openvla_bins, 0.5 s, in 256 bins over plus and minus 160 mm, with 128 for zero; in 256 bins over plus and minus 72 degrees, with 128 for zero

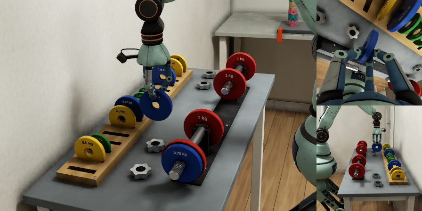R -7 -39 1240, 6 91 42, 37 -41 83, 5, tips 0 -20 146, 5 4 146, -5 4 145. Base. Camera 635, -6 -91 -42

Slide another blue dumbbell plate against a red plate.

188 114 145 128 128 128 53 128 128 128 128 128 128 128 128 128 128 128 128
